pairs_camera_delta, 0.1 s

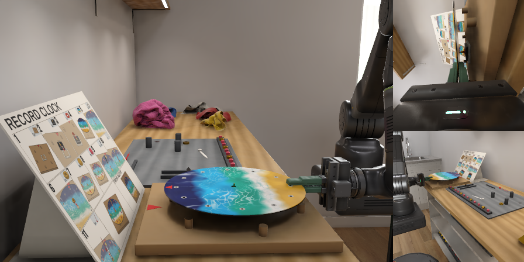R 213 120 823, -100 2 -9, 0 98 19, 3. Base. Camera 344, 0 -98 -19

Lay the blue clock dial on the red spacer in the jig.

position x=+0 y=+5 z=+1 rotation rx=+0.0 ry=-0.1 rz=+0.6 grip=-3 | base forward=+0 left=+0 turn_left=+0.0
